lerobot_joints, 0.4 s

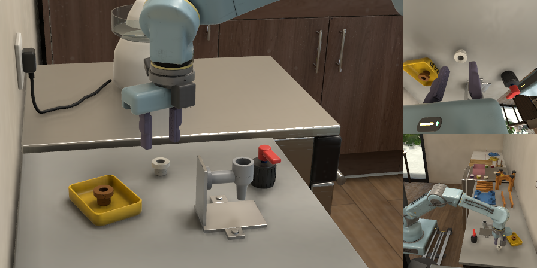R joints 30 46 28 69 -44 82 -139, 659 -161 65, 0 1 -100, -92 -40 -1, 40. Torso joints 416. Camera 820 789 495, -20 -89 -41, -98 20 3
{"j1.pos": 29.6, "j2.pos": 45.9, "j3.pos": 28.0, "j4.pos": 69.4, "j5.pos": -44.3, "j6.pos": 82.4, "j7.pos": -138.9, "grip.pos": 55, "t1.pos": 416.4}

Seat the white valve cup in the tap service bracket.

{"j1.pos": 29.5, "j2.pos": 47.6, "j3.pos": 27.8, "j4.pos": 71.3, "j5.pos": -43.8, "j6.pos": 78.2, "j7.pos": -136.4, "grip.pos": 55, "t1.pos": 416.5}
